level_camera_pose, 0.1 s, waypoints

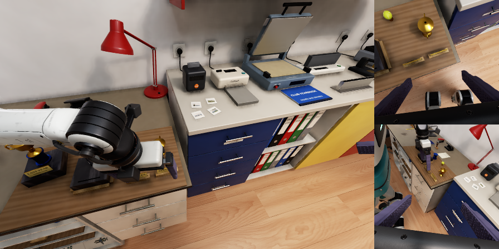R 289 223 100, -64 64 42, 43 -15 89, 128. L -104 401 207, 8 97 22, 100 -9 4, 128. Base. Camera 1301, 0 69 72, 100 0 0
R572556275436564542543485589128 L474600302508597522600491504128 B500500500

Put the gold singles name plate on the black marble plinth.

L472600303502596527599495510128
